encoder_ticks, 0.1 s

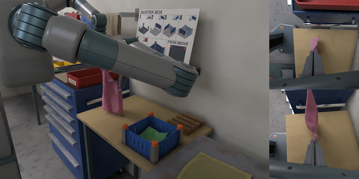R joints 65 31 -76 125 68 -75 7, 480 12 1070, 8 45 -89, 99 -14 2, 2. L joints 117 40 -122 132 -84 65 11, 458 185 1140, 1 -3 -100, 96 29 0, 2. Torso joints 877. Base. Camera -32 -847 1428, 54 77 -36, 82 -57 1
2790,2405,1184,3473,2825,1190,2133,2,3377,2508,655,3546,1087,2785,2178,2,877,0,0,2048

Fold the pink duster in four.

2861,2369,1168,3470,2908,1096,2123,0,3377,2505,654,3570,1081,2791,2162,5,877,0,0,2048
